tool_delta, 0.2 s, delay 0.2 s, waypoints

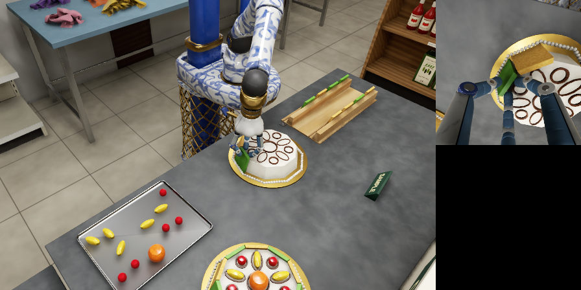R 96 753 768, -4 100 -2, 91 4 41, 25, tips 0 -21 147, 18 10 147, -17 10 147. Base. Camera 1675, 1 69 73, 100 -1 0

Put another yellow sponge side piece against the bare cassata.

R500509481500500500504t500498500i502501500m498501500 B500500500
